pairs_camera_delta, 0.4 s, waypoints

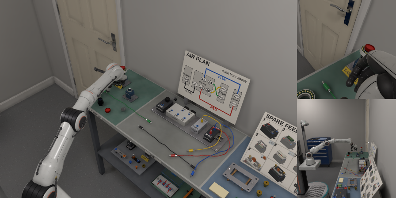R -251 -76 1949, -30 66 69, 28 -63 73, 14, tips 25 41 155, 25 92 157, 9 62 106, -14 57 94, -30 56 84. Base. Camera 1307, -1 -75 -66

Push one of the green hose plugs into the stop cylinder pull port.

position x=-51 y=+13 z=+49 rotation rx=+2.9 ry=-5.6 rz=+6.5 thumb thumb_x=+0 thumb_y=-1 thumb_z=+0 index index_x=+0 index_y=+1 index_z=-1 middle middle_x=+0 middle_y=+0 middle_z=+0 ring ring_x=+0 ring_y=+0 ring_z=-1 little little_x=+0 little_y=+0 little_z=+0 | base forward=+0 left=+0 turn_left=+0.0
